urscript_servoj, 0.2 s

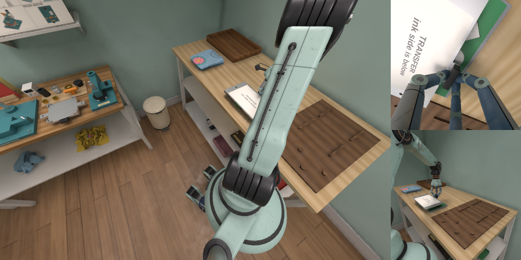R joints 76 32 90 13 58 26, 116 -519 74, 0 4 -100, -33 -94 -4, 6, tips 0 -21 147, 5 3 145, -4 3 145. Torso joints 210. Base. Camera 22 160 592, 35 -38 -86, -74 -67 0
servoj([1.3344, 0.5588, 1.5702, 0.2182, 1.0197, 0.4554])
rq_move(245)
set_thumb([0.000, -0.021, 0.147])
set_index([0.005, 0.003, 0.145])
set_middle([-0.004, 0.003, 0.145])
set_torso([0.210])
set_base([0.000, 0.000, 0.0000])

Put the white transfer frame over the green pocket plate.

servoj([1.3191, 0.5553, 1.5720, 0.2279, 1.0253, 0.4654])
rq_move(205)
set_thumb([0.000, 0.008, 0.130])
set_index([-0.025, -0.014, 0.117])
set_middle([0.025, -0.014, 0.117])
set_base([0.000, 0.000, 0.0001])
